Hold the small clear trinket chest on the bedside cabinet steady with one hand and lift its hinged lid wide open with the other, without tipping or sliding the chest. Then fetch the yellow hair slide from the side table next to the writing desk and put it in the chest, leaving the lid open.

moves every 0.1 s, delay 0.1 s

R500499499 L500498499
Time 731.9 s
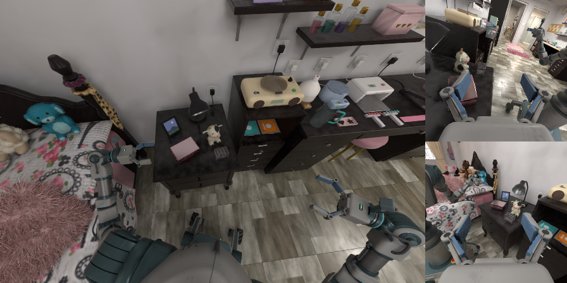C557 R588620276413508549549494587096e615675200 L436642324599507515516477404096e393681249 E518558

B500500504
B500500513
B500500526
B500500539
B500500551
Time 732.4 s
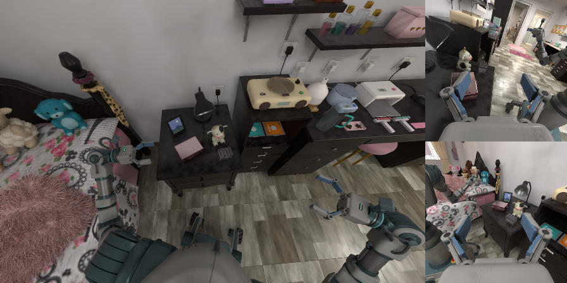C557 R588620276413508549549494587096e615675198 L436642324599507515516477404096e393681250 E518558

B500500560
R499498499 B500500567
B500500572
B500500575
L500499499 B500500575
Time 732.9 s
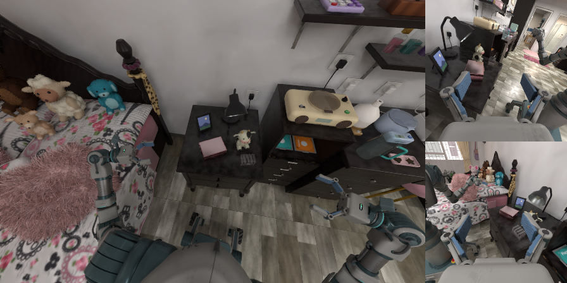C557 R588620276413508549549494587096e615675197 L436642324599507515516477404096e394681252 E518558

B500500572
B500500566
B500500558
B500500549
B500500538
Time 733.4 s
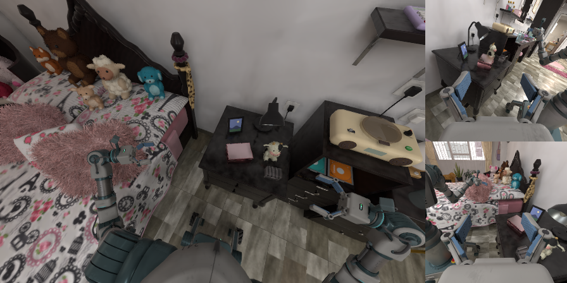C557 R588620276413508549549494587096e616675198 L436642324599507515516477404096e394681251 E518558

B500500525
B500500511
hold
hold
R502502499500500500486 L508500497500500501460 B500500500
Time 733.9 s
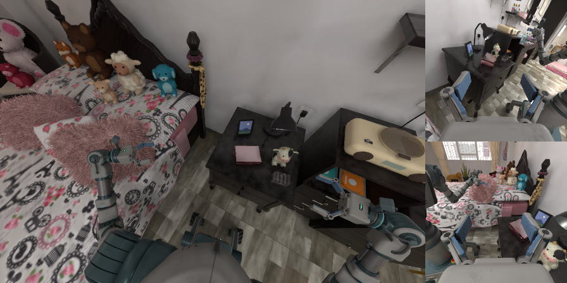C557 R588620276413508549549494587096e616675200 L436642324599507515516477404096e393681249 E518558

R503505500500500499500 L516503496500500502460
R505509502499499498500 L529508494501499503460
R507514503498499498500 L540512491501499505460
R510520503498499498500 L547513489500499506460
R512524504498499497500 L550514489500499506460
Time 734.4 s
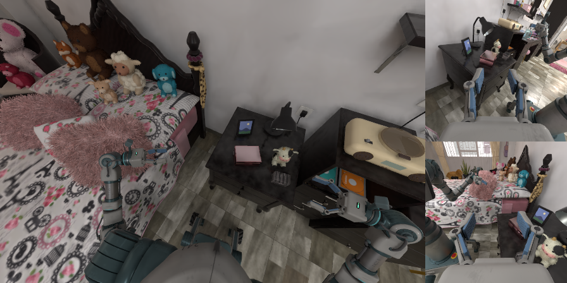C557 R590626277413511548548495588082e615675199 L451647321598513516518479404042e396684246 E518558

R513526505498499496500 L550514489501500506467e513509498
R513527506498499496500 L550514489501500506500e515509501
R513528506497499496500 L550514490501499506500
R513528506497499495500 L550515490501499506500
R513528505498499495500 L550515489501499506500
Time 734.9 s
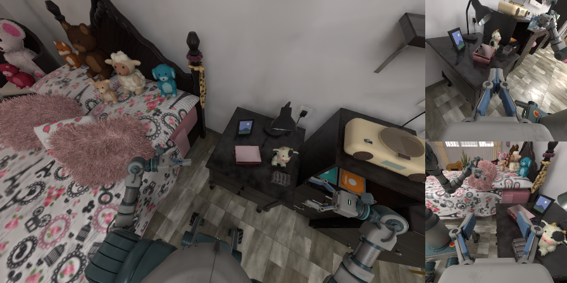C557 R597641281413518545545496589082e614676198 L478655316596523517522482404000e402688245 E518558

R513528505498498496500 L550514489501499506500
R513528506497499496500 L550514489500499506500e526510511
R513527506497499495500 L550515489500499506500e532512511
R513527506497499495500 L550514489501499506500e535511511
R513527506497499495500e510490499 L550514490501499506500e537510510
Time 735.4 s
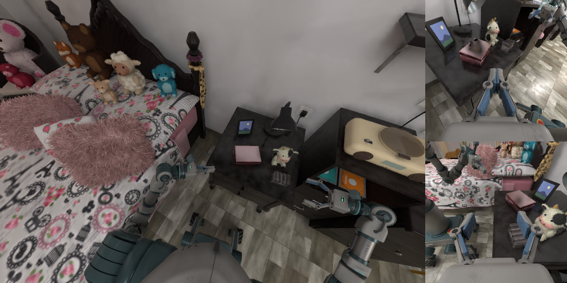C557 R604657284413527541542496591082e615675199 L506664311592534519525486404000e414693249 E518558

R512527505498499495500e510489498 L550515490500499506500e540508508
R512528505498499495500 L550515489500499507500e542507506
R512528506497499496500 L550515489501499507500e543505504
R513527506497499496500 L549515490501499506500e543504503
R512526506498499495500 L549515489500499506500e542502502
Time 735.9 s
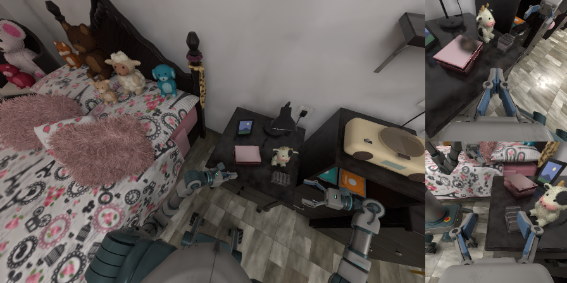C557 R611673287414535537539498592082e618672200 L533673306587544521528490405000e435697253 E518558

R511525507498499495500e506493510 L550515489500499506500e543499501
R509522509498499496500e508489510 L550514490501499506500e542496500
R508520511498500496500e506491514 L549515490501499506500e542494500
R507519513498500496500 L550514489501500506500e536492509
R505517514498500497500 L551513488500500506500e517482548
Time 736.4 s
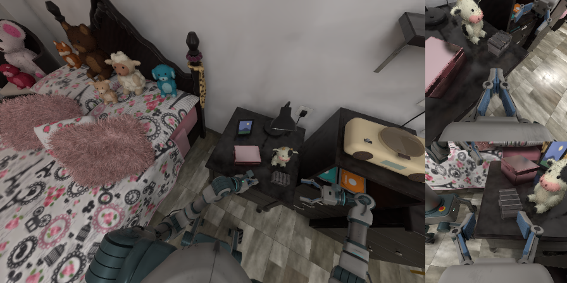C557 R617687293416542534537499593082e620668206 L560681300582553523531494405000e457697253 E518558

R504514514498500497500 L550514489500499506500e508468579
R503513514499499497500 L546516492501499506500e516460574
R502511512 L544516493501499506500e530462548
R502508509499500498500 L542513492500500505500e537469525
R502504505 L531509493500500504500e532479510
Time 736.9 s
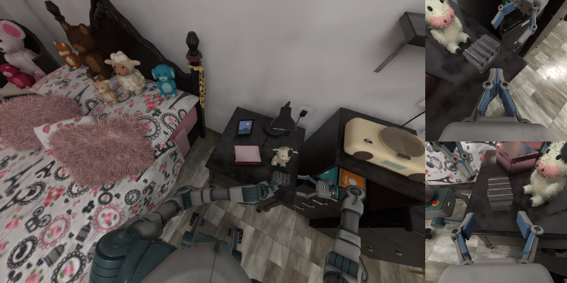C557 R619695300416545531535500594082e619667216 L587690295574562526533499406000e468682280 E518558

R500502504 L519505496500500503500e522487503
L508502498e512493501
hold
hold
L499498500
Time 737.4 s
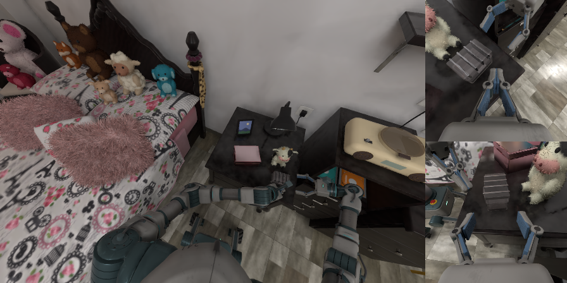C557 R619697302417546531535500594082e618666219 L595692293572564525533500406000e477676283 E518558

hold
hold
R498497499
R498496499 L498497499
R498496499
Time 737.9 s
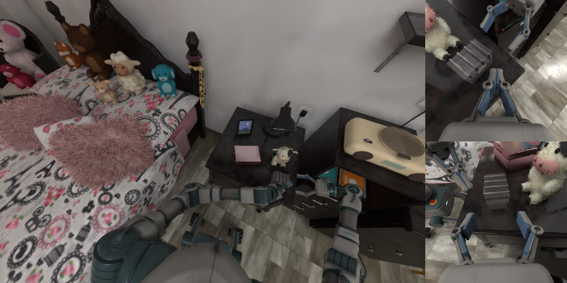C557 R619697302417546531535500594082e618666219 L595692293572564525533500406000e477676283 E518558

hold
L499498500
hold
R498499499
R494501501500499499500 L499501500
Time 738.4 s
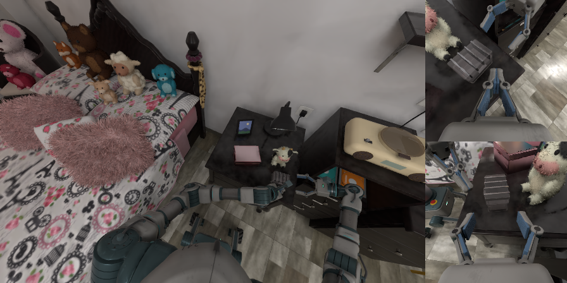C557 R619696302417546531535500594082e618666219 L594692294572564525533500406000e477675283 E518558

R490505503500498499500 L498505502
R485509506500497499500 L497511504
R482512507500496500500 L497514505
R482511507500497500500 L497515505e498501501
R486508505500498499500 L497514505500499500500e498500502
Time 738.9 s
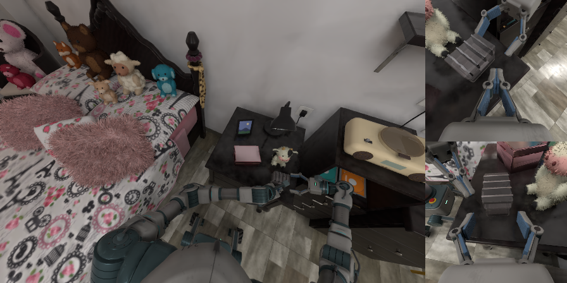C557 R613701305416547527530500595082e616668222 L594698295572564525533500406000e476677283 E518558

R490504502 L497510504
R493500501 L498506502
L499502501
hold
L499498499
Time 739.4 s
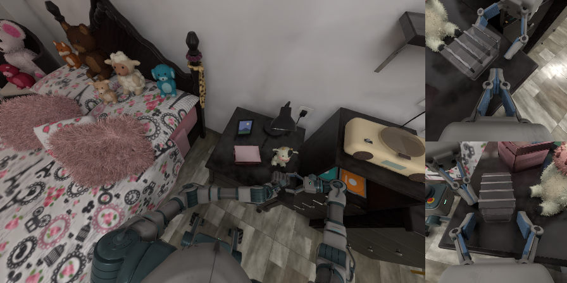C557 R609703306416548526529500596082e614669223 L593702297572564526534500406000e474677283 E518558

R499498499
hold
R499498499500500500469
hold
hold
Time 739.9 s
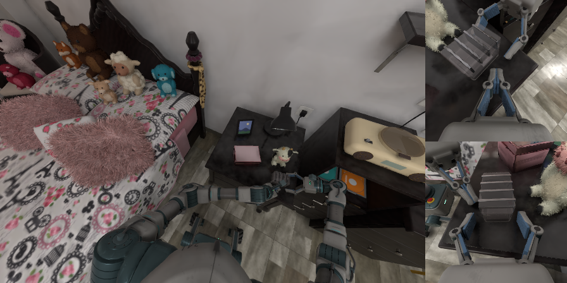C557 R609704306416547526529500596079e614669223 L593702297572564526534500406000e474677283 E518558

hold
hold
hold
hold
R499498499500500500495
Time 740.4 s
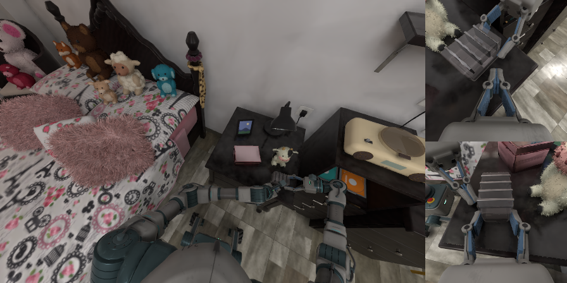C557 R609704306416547526529500596055e614669223 L593702297572564526534500406000e474677283 E518558

hold
hold
hold
hold
L500498502
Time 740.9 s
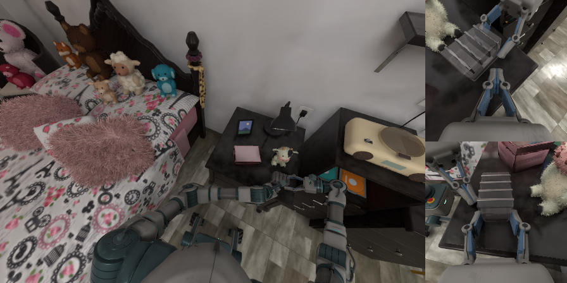C557 R609704306416547526529500596055e614669223 L593702297572564526534500406000e474677283 E518558

L500497504
L501496505
L500495505
L500492503
L499489502
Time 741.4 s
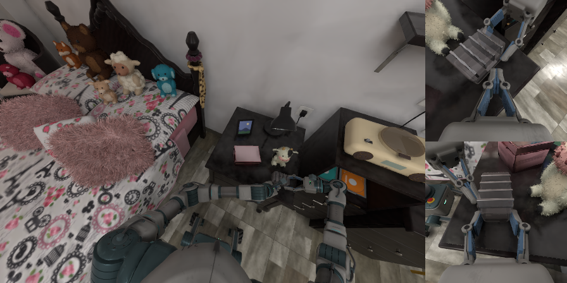C557 R609704306416547526529500596055e614669223 L594701299572564526534500406000e475676284 E518558

L500486502
L501484504
L502482507
L503481510
L504481514
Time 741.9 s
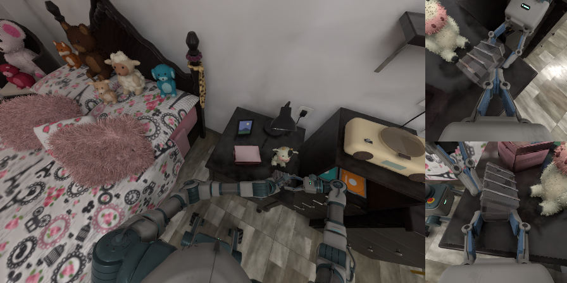C557 R609704306416547526529500596055e614669223 L595694302572564526534500406000e476673286 E518558

L505482516
L505486518
L506489519
L505494518
L504497515
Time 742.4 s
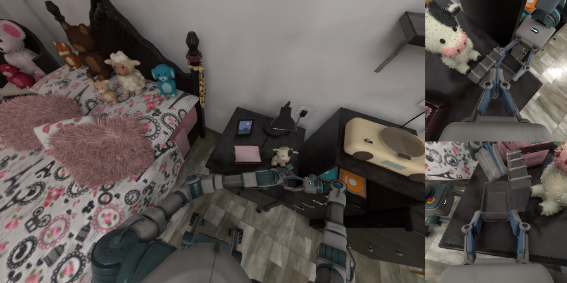C557 R609704306416547526529500596055e614669223 L599687312572564526534500406000e480667290 E518558

L502499511
L501499507
L500498503
hold
hold
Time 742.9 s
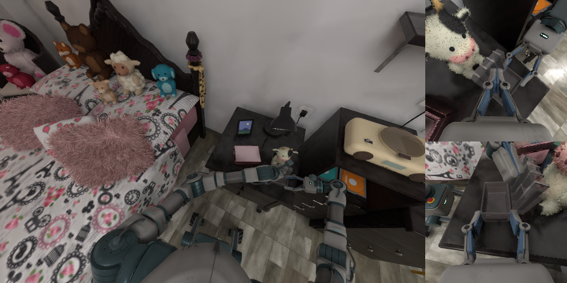C557 R609704306416547526529500596055e614669223 L600687316572564526534500406000e482664291 E518558

hold
R499498499500500500511
hold
hold
hold
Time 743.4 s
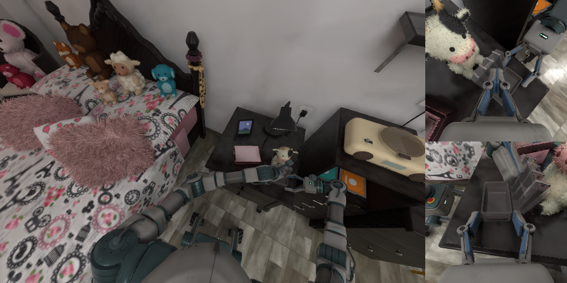C557 R609704306416547525529500596066e614669223 L600687316572564526534500406000e482664291 E518558

L498498498
R501498499 L498496496
R504498498 L496492492
R507498496 L495487488
R508497495 L493479486
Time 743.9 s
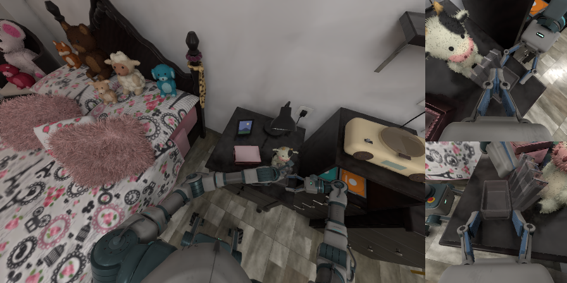C557 R611704305416547526529500596066e614669223 L599685314572564526534500406000e481665291 E518558

R509495493 L492470486
R508492490 L485467490499498500500
R506487485 L474469496499496501500
R501483481 L462475502498495502500
R495479477 L454479508498494502500
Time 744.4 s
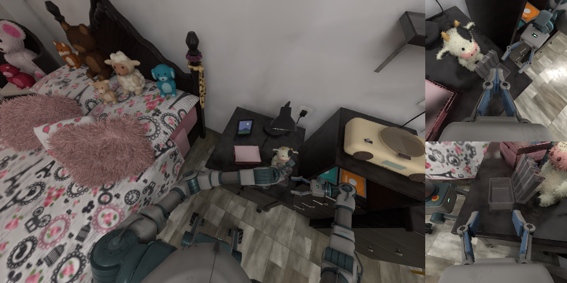C557 R615700300416547526529500596066e617667220 L590671309570565528537500407000e477664294 E518558

R490478475 L449482510498493503500
R486478475 L448482511498492503500
R483479477e499504474 L449483511498492503500
R481479480500501500500e498504477 L449483512497492503500
R479481486499503499500 L448483511497492503500
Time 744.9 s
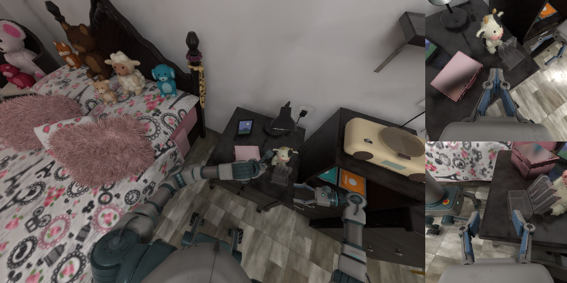C557 R609690288417548526530500595066e619669203 L563661315564569535549498413000e461665301 E518558

R476483493498505499500 L448482511498492503500
R473484499497507498500 L448482512498492503500
R471484504497508496500 L448483512498492503500e469490509
R470485507497509495500 L448483511498492503500e463481513
R470486508497510495500 L448482511497492503500e461477513
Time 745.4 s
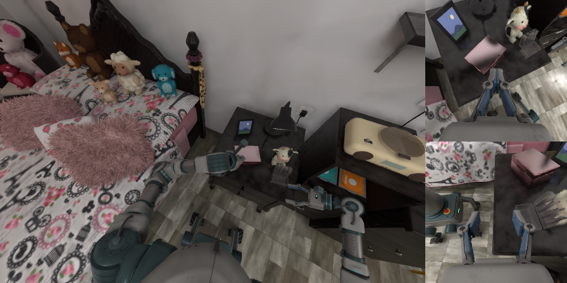C557 R596681286424555534542502591066e619669193 L536653321555573541562498421000e444662305 E518558

R470485508497510496500 L448482511497492503500e457472511
R470485508496510496500 L449482511498492503500e458474506
R470486508496510495500 L448482511498492503500e460479501
R470486508497510495500 L448482511497492503500e456474498
R470486508497510495500e498503517 L448482511497492503500e455473495
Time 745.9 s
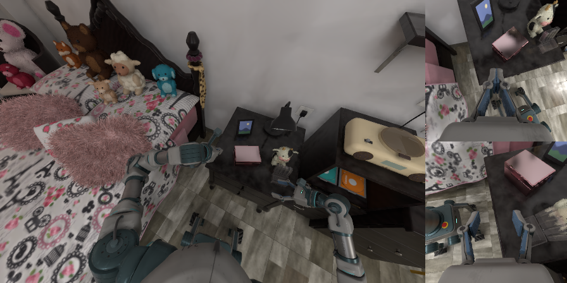C557 R581674291437565543559503581066e620669193 L509644327545577545573498431000e422649309 E518558

R471485508497510495500e497503523 L448481511498492503500
R471486507496510495500e497503528 L448482511498492503500
R471486508496510495500 L448482511498492503500e457474484
R472486507497510495500 L448483511498492502500e456472480
R475487506497509496500 L449482510498492502500
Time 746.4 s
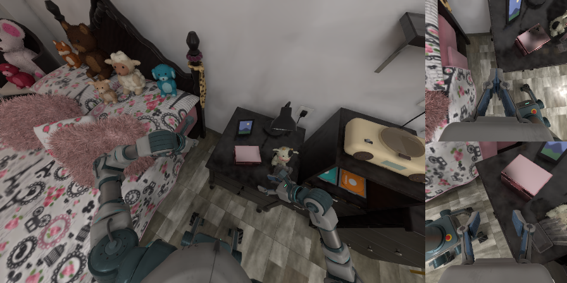C557 R565667296453573550574501568066e619670206 L481635333534581548582499443000e398636303 E518558

R481490504498506497500 L457485508498494502500
R488493503499504498500 L470489506498496502500
R493496501499502499500 L483493503499497502500
L493496501
L499498499
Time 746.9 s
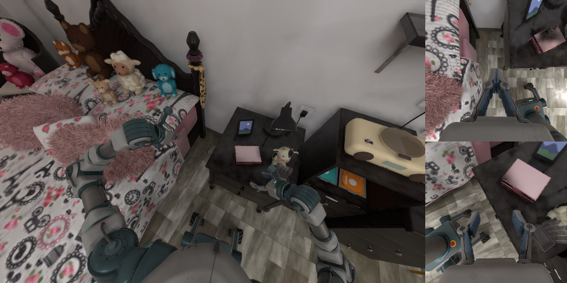C557 R558663298461577551580500561066e616670219 L465629336528583548587500450000e385628294 E518558

hold
hold
L501498499
hold
R501500499 L502498499
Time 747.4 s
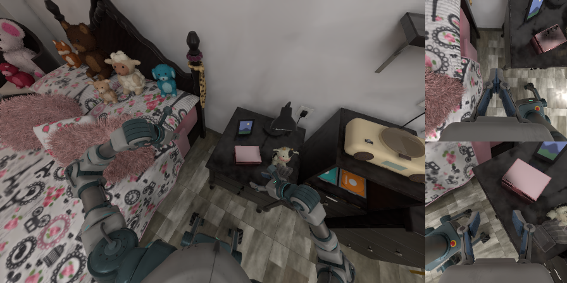C557 R558663298461577551579500561066e616670219 L464629336528583548587500450000e385627294 E518558

R502500498
hold
hold
hold
E506499
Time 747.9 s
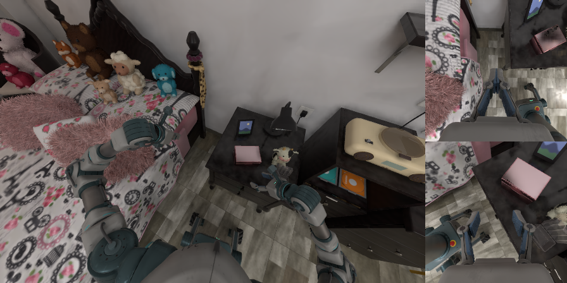C557 R558664298461576551579500561066e616670218 L465629336528583548587500451000e385628295 E518558

E522496
E548492
E578486
E606481
E630477
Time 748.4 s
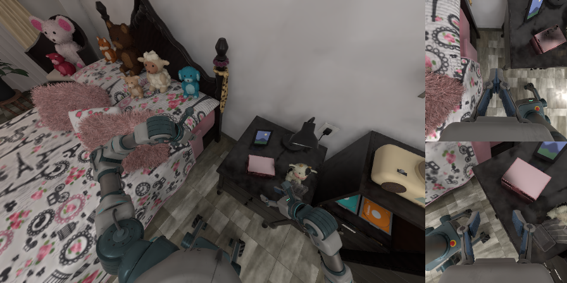C555 R572665284473577559591500542066e610671193 L489630342538583541574500432000e402628319 E531556

E649474
E661472
E666471
E663471
E654473
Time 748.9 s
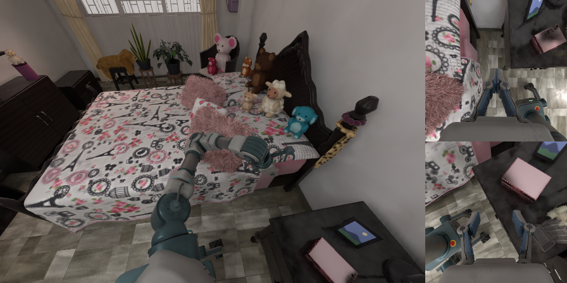C547 R588667216525577559592500462066e548674126 L575632316556583500501500400000e499631364 E578547

E638476
E615480
E587484
E556490
hold
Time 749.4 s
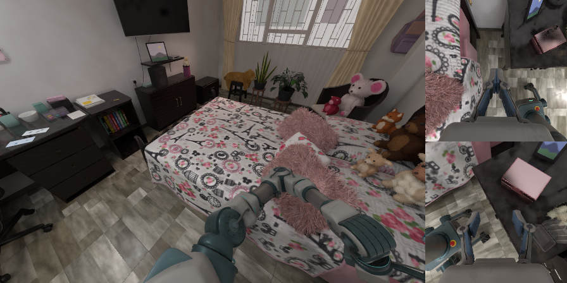C540 R562670166556577532549500413066e475677119 L613635253544583466439500421000e583634338 E616541

hold
hold
hold
hold
hold
